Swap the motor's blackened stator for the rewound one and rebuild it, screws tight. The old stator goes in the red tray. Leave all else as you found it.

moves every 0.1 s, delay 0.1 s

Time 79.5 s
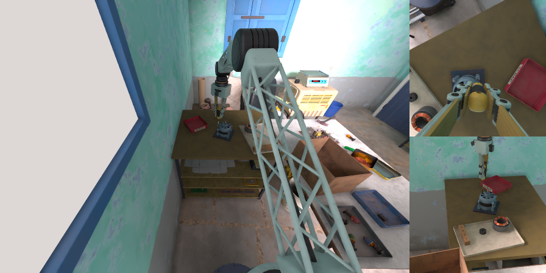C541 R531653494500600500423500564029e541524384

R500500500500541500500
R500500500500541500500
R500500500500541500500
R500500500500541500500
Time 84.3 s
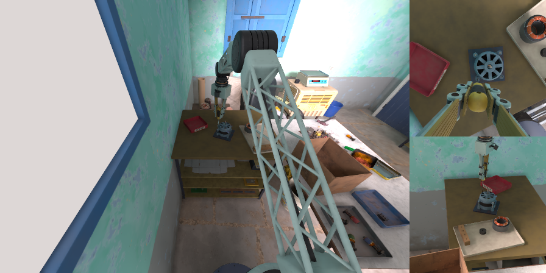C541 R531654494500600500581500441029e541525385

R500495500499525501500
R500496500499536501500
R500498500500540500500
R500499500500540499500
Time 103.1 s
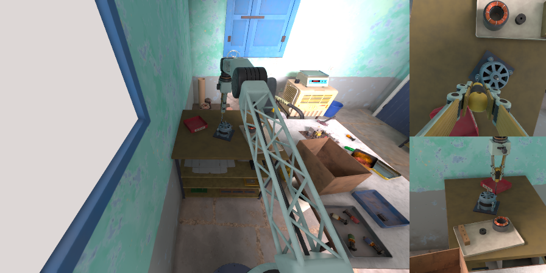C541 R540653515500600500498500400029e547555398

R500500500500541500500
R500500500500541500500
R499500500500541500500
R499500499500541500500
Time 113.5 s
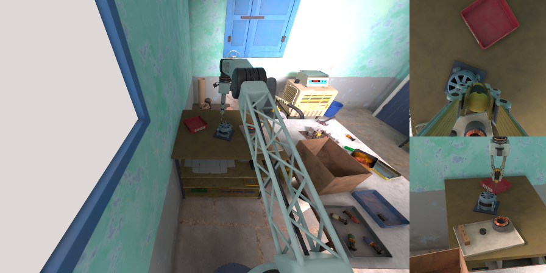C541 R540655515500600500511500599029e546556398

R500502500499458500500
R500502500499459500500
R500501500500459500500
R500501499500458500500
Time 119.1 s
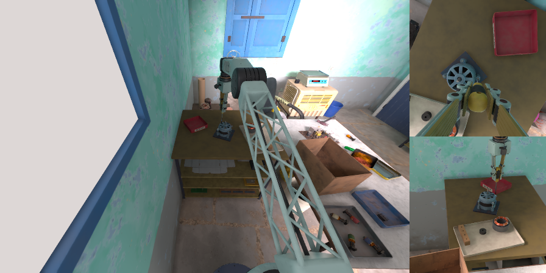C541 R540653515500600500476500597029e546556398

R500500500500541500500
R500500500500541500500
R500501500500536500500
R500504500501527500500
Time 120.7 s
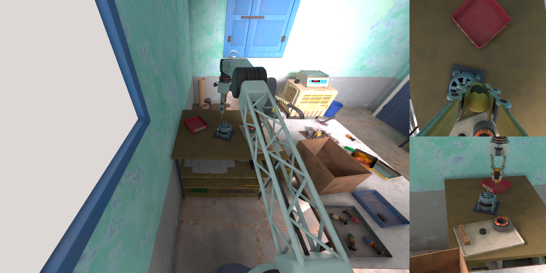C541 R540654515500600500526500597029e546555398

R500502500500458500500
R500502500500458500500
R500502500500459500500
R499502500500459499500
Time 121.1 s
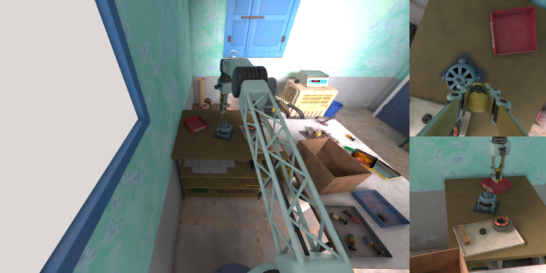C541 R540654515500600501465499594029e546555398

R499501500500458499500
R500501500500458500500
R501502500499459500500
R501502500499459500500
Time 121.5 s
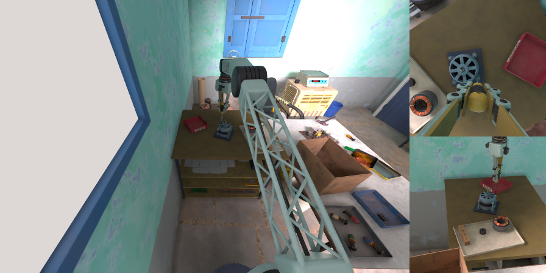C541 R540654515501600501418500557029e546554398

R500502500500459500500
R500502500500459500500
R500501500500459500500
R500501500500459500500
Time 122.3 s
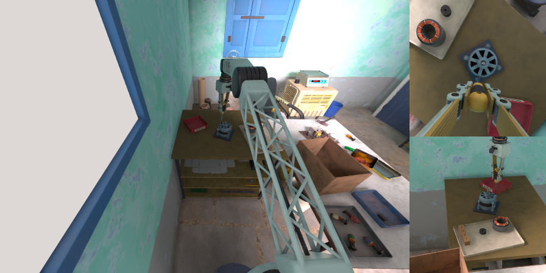C541 R540654515500600500418500443029e547555398

R500501500500459500500
R499502501500459499500
R500502500500460500500
R500502500500460500500
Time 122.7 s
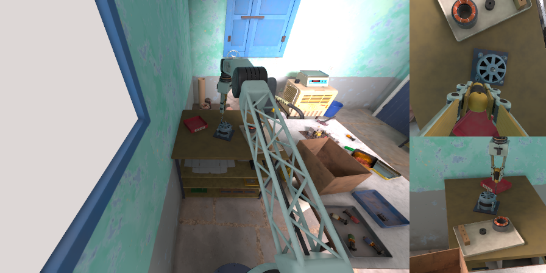C541 R540654515500600500466500406029e547555398

R500502500500459500500
R499502500500459500500
R500502500499460500500
R500502500500460500500
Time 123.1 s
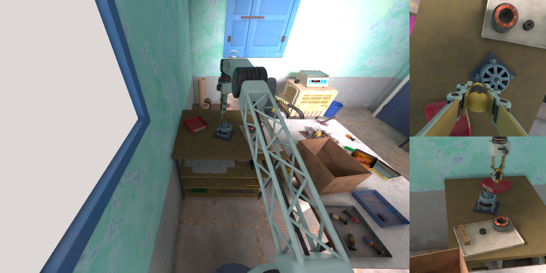C541 R540654515500600500526500403029e547555398

R500502500500459500500
R499502500500463500500
R500502501499475500500
R500501500500488500500
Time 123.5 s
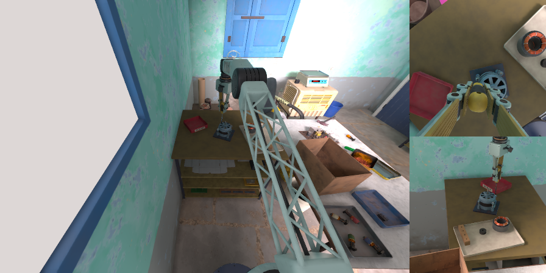C541 R540654515500600500575500434029e547556398

R500498500500500500500
R500496500500511500500
R500495500500525500500
R500496500500536500500
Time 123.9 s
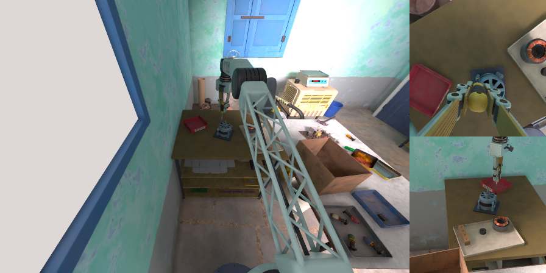C541 R540654515500600500578500437029e547556398

R500498500500541500500
R500500500500541500500
R500501499500540500500
R500500500500540500500
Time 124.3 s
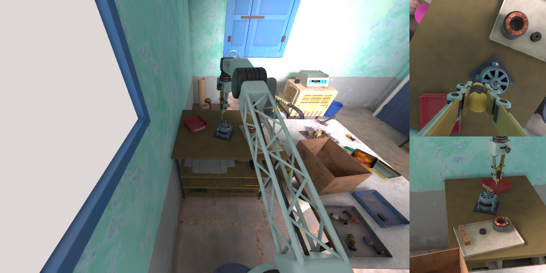C541 R540653515500600500531500405029e547556398

R500500500500541500500
R500501500500541500500
R500501499500539500500
R500503500500531500500
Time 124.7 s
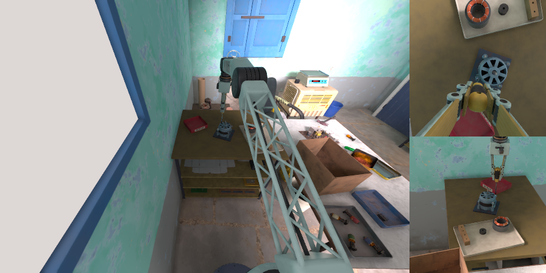C541 R540653515500600500470500404029e546555398

R500505500500522500500
R500504500500512500500
hold
hold
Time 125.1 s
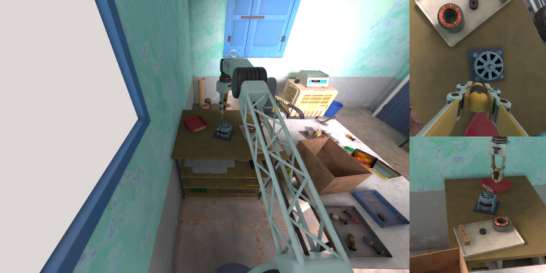C541 R540654515500600500439500421029e546555398

R500502500500482500500
R500502500500465500500
R500502500500458500500
R500502501500457500500
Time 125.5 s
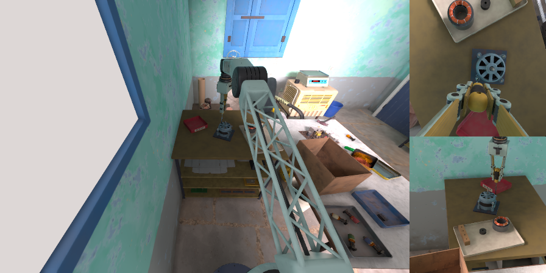C541 R540654515500600501460500408029e547555398

R500502500500457500500
R500502500500458500500
R500501500500458500500
R500501500500458500500
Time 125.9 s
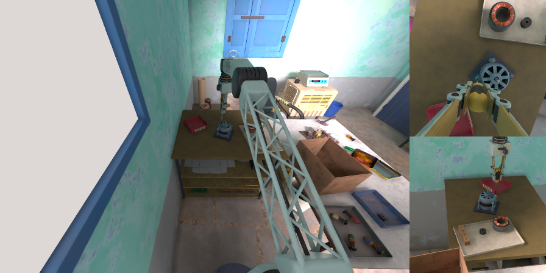C541 R540654515500600500522500402029e547555398

R500501500500458500500
R500501500500458500500
R499501501500468500500
hold
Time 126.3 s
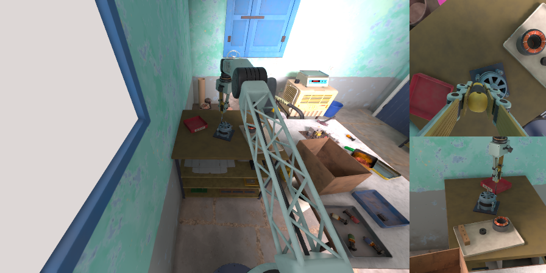C541 R540654515500600500575500434029e547556398

R500501500500497500500
hold
hold
R500501500500501500500
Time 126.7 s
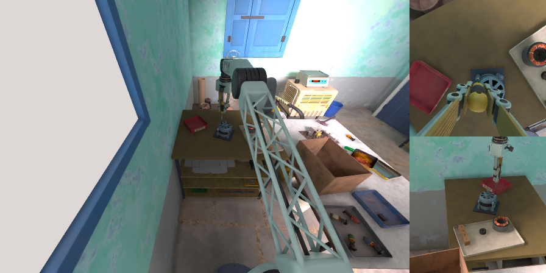C541 R540654515500600500583500444029e547556398

R500498500500504500500
R500495500500510500500
R500491500500523500500
R500488500500535500500
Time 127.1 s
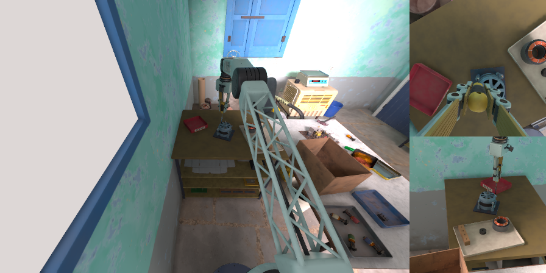C541 R540654515500600500579500438029e547556398

R501490501499540500500
R503495501499541500500
R504500502500541500500
R506500502500541500500
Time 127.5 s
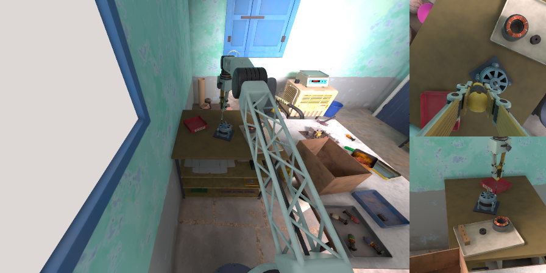C541 R541650515500600500534500406029e547556398

R507499503500541500500
R508500503500542500500
R509500502500542500500
R511499502500542500500
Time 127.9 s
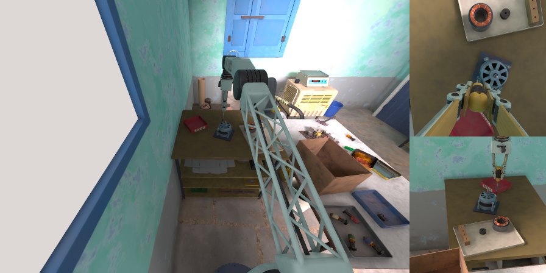C541 R543650517500600500472500404029e549558399

R513500501500543500500
R514499500500543500500
R514499499500543500500
R513500497500543500500
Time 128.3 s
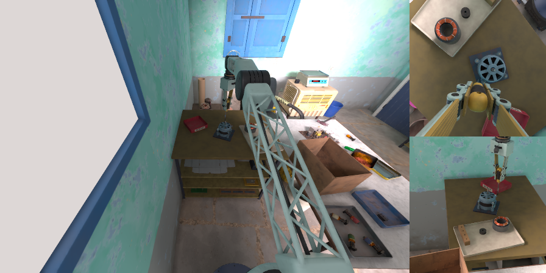C541 R549650517500600500420500440029e552559399

R513500495500542500500
R513499494500542499500
R512499493500542499500
R511500492500541500500
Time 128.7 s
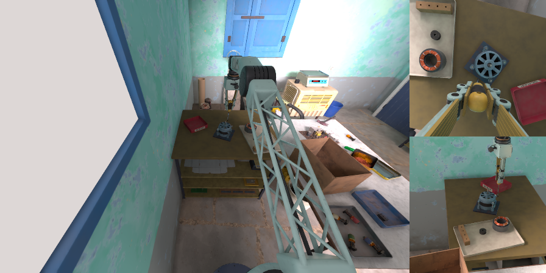C541 R554650515500600500400500499029e555553398

R510499491500541500500
R509500491500541500500
R507499490500541500500
R505499490500541500500
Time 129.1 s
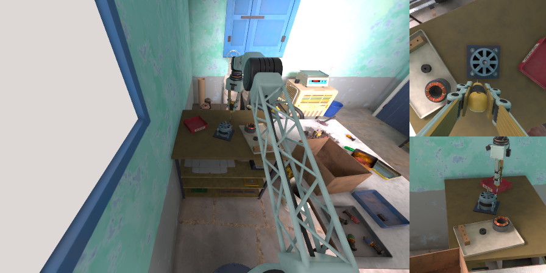C541 R559650512500600500418500557029e557546395

R504499491500541500500
R503499493499541500500
R502499493499541500500
R502500494499541500500
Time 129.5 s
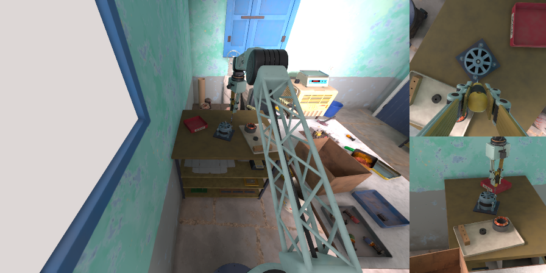C541 R561650508500600501467500594029e558539392

R501502496500541500500
R501504498500541500500
R500505499500535500500
R500506499500525500500
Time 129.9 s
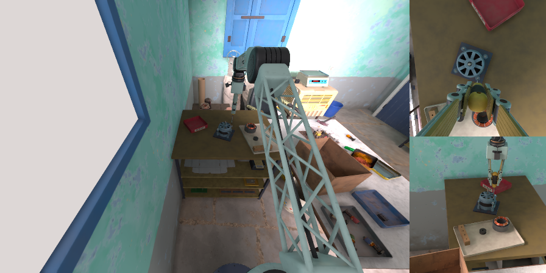C541 R561651506500600500528500596029e558538392

R500505500500514500500
hold
R500499500500501500500
hold
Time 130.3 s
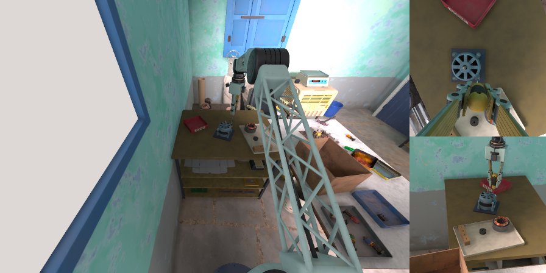C541 R561653506500600500550500586029e558539392

hold
R500502500
R501505499
R501506500500501501500
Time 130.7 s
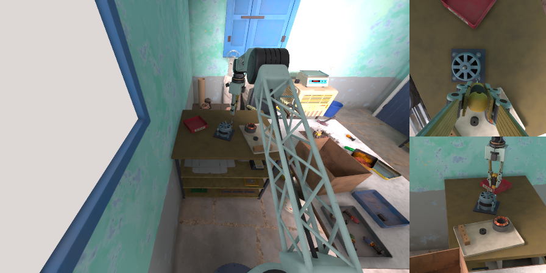C541 R561653506500600500550500586029e558539392

R500506500501500501500
R500503500500492500500
R500502500500481500500
R500502500499482500500
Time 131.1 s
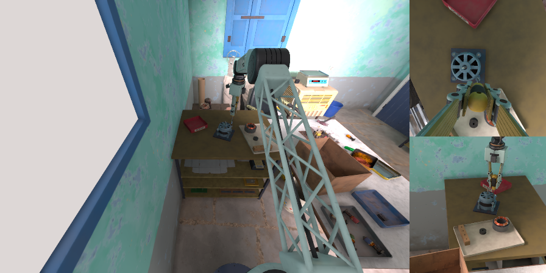C541 R561655506500600500547500588029e559539392

R500501500500492500500
hold
hold
R500501500500482500500
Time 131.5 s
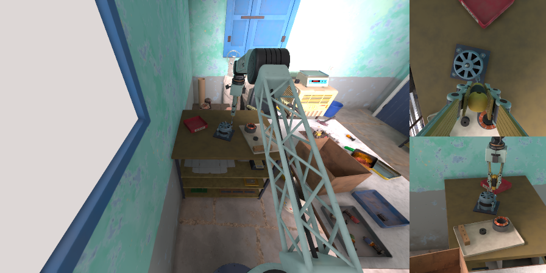C541 R561655506500600500533500594029e559539392

R500501500500465500500
R500501500500458500500
R500501500500459500500
R500501500500459500500
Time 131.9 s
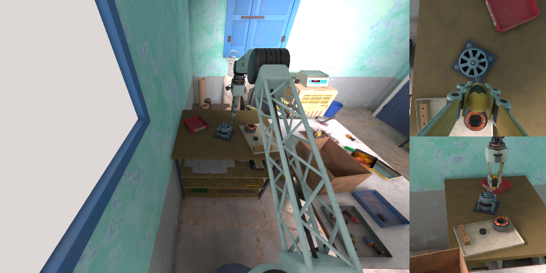C541 R561655506500600500494500600029e559539392

R500501500500459500500
R500501500500459500500
R500501500500460500500
R500501500500460500500
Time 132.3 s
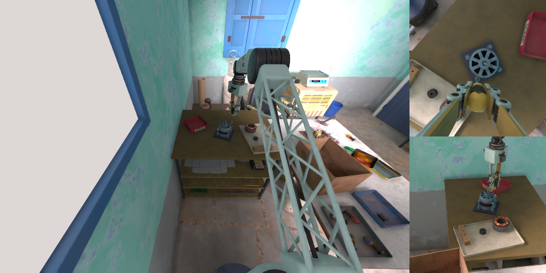C541 R562655506500600500437499578029e559538392

R499501500500460500500
R499501500500459500500
R500501501500459500500
R500501500500460500500
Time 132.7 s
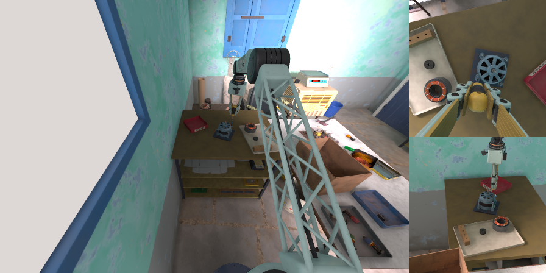C541 R561655506500600500404500528029e559538392

R500501500500460500500
R500501500500460500500
R500501501500460500500
R500501500500460500500
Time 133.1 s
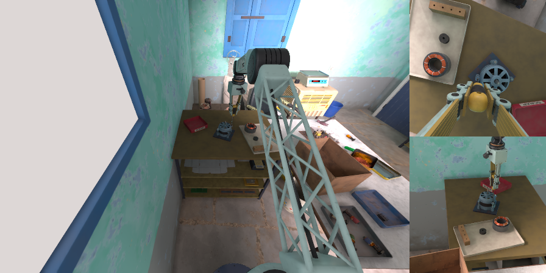C541 R561655506500600500405500468029e559539392

R500501500500460500500
R500501500500459500500
R500501500500459500500
R499501500500460500500
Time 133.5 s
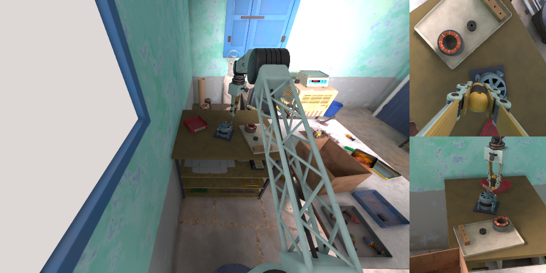C541 R561655506500600500440500420029e559539392

R499501500500460500500
R500501500500460500500
R500501500500459500500
R500501500500459500500
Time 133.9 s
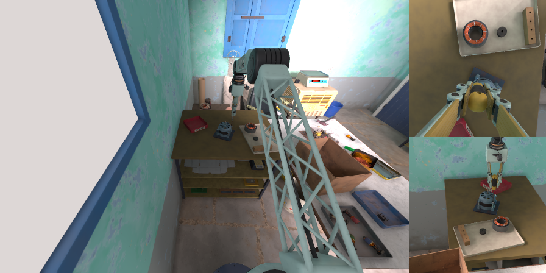C541 R561655506500600500496500400029e558538392

R500501500500460500500
R500501500500460500500
R500501500500460500500
R500501500500465500500
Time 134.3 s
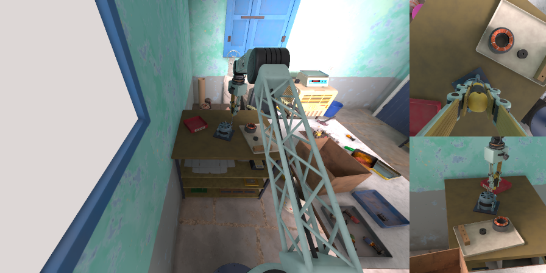C541 R561655506500600501554500416029e559538392

R500501500499478500500
R500500500500491500500
R500497500500502500500
R500495500500513500500
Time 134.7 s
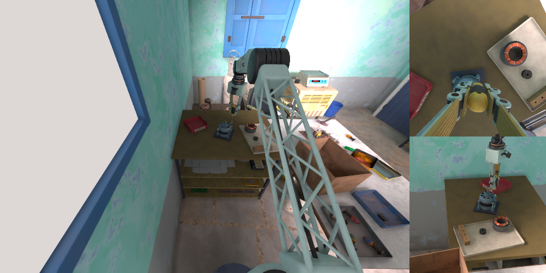C541 R561655506500600500580500440029e559538392

R500495500499527500500
R500497500500538500500
R500499500500541500500
R500499500500540500500
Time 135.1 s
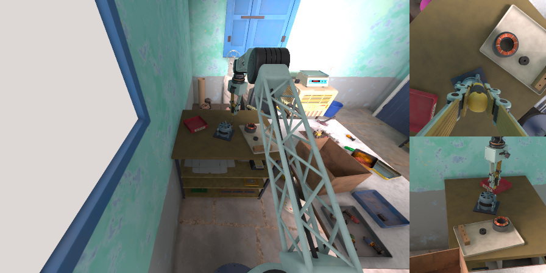C541 R561653506500600500553500416029e558538392

R500500501500540500500
R500500500500541500500
R500500500500541500500
R500500500500541500500
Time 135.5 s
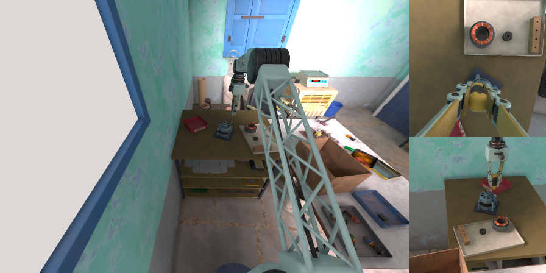C541 R561653506500600500496500400029e558538392

R500500500500540500500
R500500500500540500500
R500499500500541500500
R500500500500541500500
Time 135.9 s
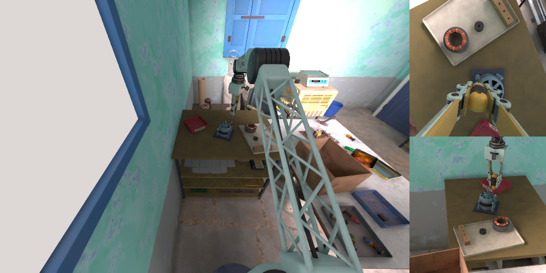C541 R561653506500600500439500421029e558538392

R500500500500541500500
R500500500500540500500
R500500500500540500500
R500500499500541500500
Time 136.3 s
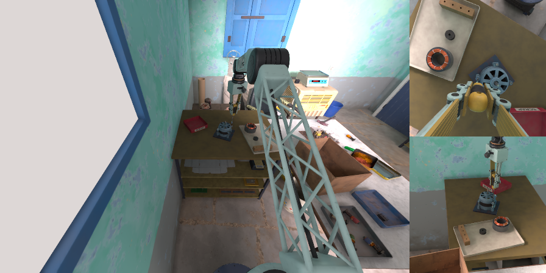C541 R561653506500600500405500470029e558539392

R500500500500541500500
R500500500500541500500
R500500500500540500500
R500500500500541500500
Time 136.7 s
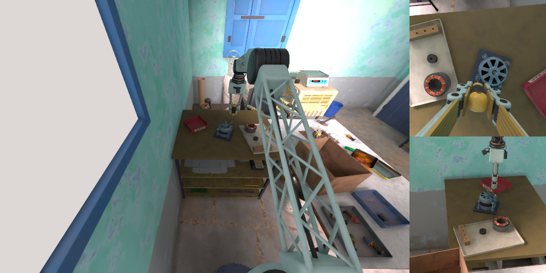C541 R561653506500600500405500531029e558539392

R500500500501541500500
R500500500500540500500
R500499500500540500500
R500500500500541500500
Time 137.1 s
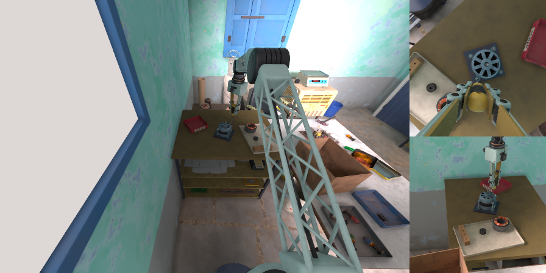C541 R561653506500600500440500580029e559539392

R500500499500541500500
R500500500500541500500
R500500500500541500500
R500500500500541500500
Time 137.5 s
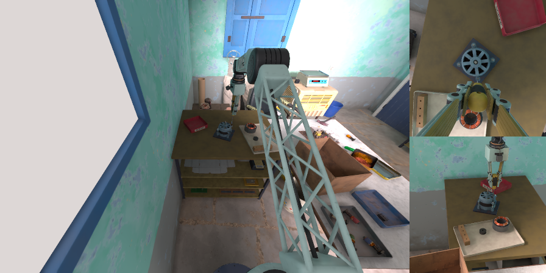C541 R561653506500600500497500600029e559539392

R500500500501540500500
R500502500500534500500
R500505500500525500500
R500505501500514500500
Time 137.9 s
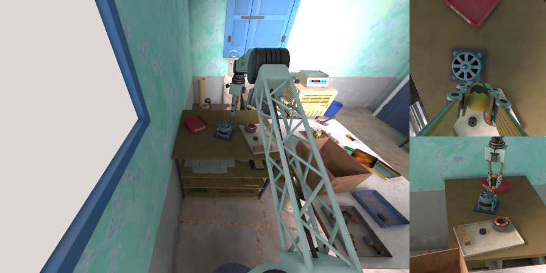C541 R561654506500600500552500586029e559539392

R500502499500505500500
R500501500500501500500
hold
hold
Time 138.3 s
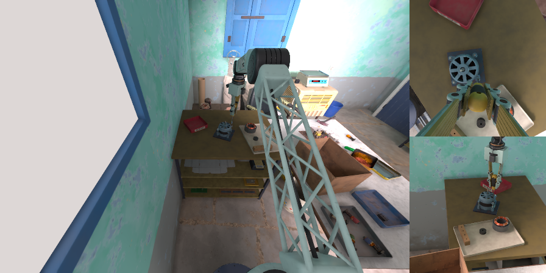C541 R561655506500600500562500578029e559539392

R500501500500488500500
R500502499500471500500
R500502500500461500500
R500502500500459500500
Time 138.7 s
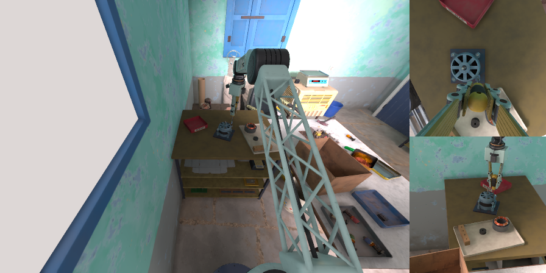C541 R561655506500600500546500589029e559539392

R500502500500459500500
R500502500500459500500
R500502500500459500500
R500502500500459500500
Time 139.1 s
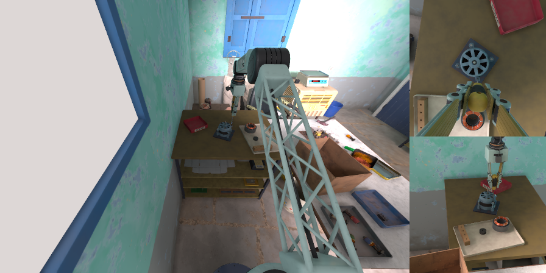C541 R561655506500600500487500599029e559538392

R500502500500458500500
R500502501499459500500
R500502500499459500500
R499502500500459500500
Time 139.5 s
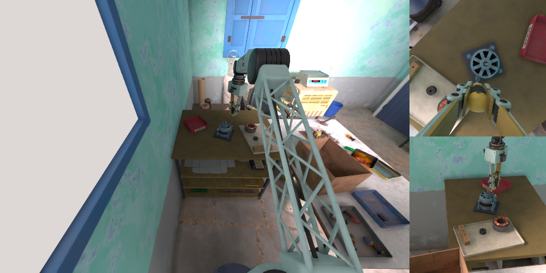C541 R562655506500600500432500574029e559539392

R499501499501459500500
R500501500500459500500
R500501500499458500500
R500502500500459500500
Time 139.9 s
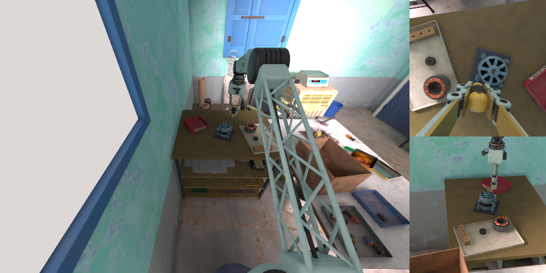C541 R561655506500600500402500521029e559539392

R500502499500460500500
R500502500500459500500
R500502501499459500500
R500501500500459500500
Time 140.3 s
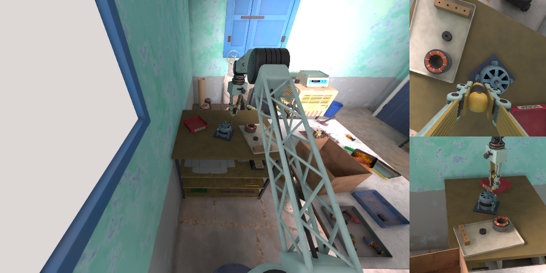C541 R561655506500600500408500461029e559539392

R500501500500460500500
R500502500500460500500
R500502500500460500500
R500502500500460500500
